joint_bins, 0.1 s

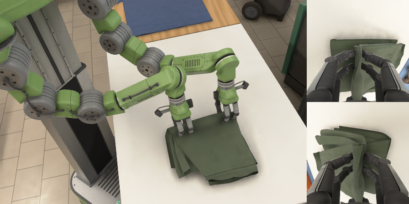R joints -44 9 42 59 118 133 28, 475 108 90, 19 -11 -97, -78 58 -22, 3, tips 19 -11 144, 18 8 143, -18 9 144, -18 -12 145. L joints 11 11 33 68 143 132 -93, 585 253 90, 16 -16 -97, 78 -58 22, 3, tips 19 10 144, 18 -9 143, -18 -9 143, -18 10 144. Torso joints 748. Base. Camera 883 -445 1064, -46 47 -75, 80 58 -13

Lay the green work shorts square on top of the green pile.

128 128 127 129 129 127 129 0 128 128 128 128 128 128 128 128 128 128 128 128 128 128 128 127 127 128 127 0 128 128 128 128 128 128 128 128 128 128 128 128 128 128 128 128
